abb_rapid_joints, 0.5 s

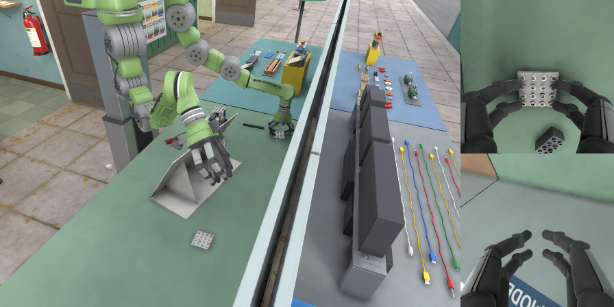R joints 33 -5 64 79 146 109 15, 560 -503 391, 63 -39 -67, 5 88 -47, 16, tips 18 -16 147, 18 16 147, -18 16 146, -18 -16 146. L joints 16 25 30 22 27 -92 25, 583 338 11, 0 0 -100, -97 -23 0, 46, tips 19 32 135, 18 -30 132, -18 -31 132, -18 33 133. Torso joints 819. Base. Camera 752 -1006 880, -25 75 -61, 94 35 5
T_ROB_R: MoveAbsJ [33.0,-5.2,63.8,78.9,145.7,109.0,15.2], vmax, fine, tool0;
T_ROB_R: g_MoveTo 15.7;
T_ROB_R: Set_thumb [18.5,-16.1,147.0];
T_ROB_R: Set_index [18.4,15.6,146.6];
T_ROB_R: Set_middle [-18.4,16.2,146.3];
T_ROB_R: Set_ring [-18.4,-16.1,146.4];
T_ROB_L: MoveAbsJ [15.6,24.9,30.4,22.0,27.3,-91.9,25.0], vmax, fine, tool0;
T_ROB_L: g_MoveTo 46.0;
T_ROB_L: Set_thumb [18.6,31.8,134.9];
T_ROB_L: Set_index [18.4,-30.2,132.0];
T_ROB_L: Set_middle [-18.4,-31.3,132.3];
T_ROB_L: Set_ring [-18.4,32.8,132.9];
Set_torso [818.6];
Set_base [0.0,0.0,0.0];

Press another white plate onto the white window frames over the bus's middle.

T_ROB_R: g_MoveTo 16.1;
T_ROB_R: Set_thumb [18.5,-16.0,147.0];
T_ROB_R: Set_index [18.4,15.9,146.7];
T_ROB_R: Set_middle [-18.4,16.7,146.7];
T_ROB_R: Set_ring [-18.4,-16.0,146.8];
T_ROB_L: MoveAbsJ [15.6,18.3,43.2,24.0,32.0,-102.9,29.8], vmax, fine, tool0;
T_ROB_L: g_MoveTo 30.8;
T_ROB_L: Set_thumb [18.6,21.8,131.6];
T_ROB_L: Set_index [18.4,-15.4,126.0];
T_ROB_L: Set_middle [-18.4,-14.4,126.4];
T_ROB_L: Set_ring [-18.4,14.7,125.9];
Set_base [0.1,0.0,0.0];
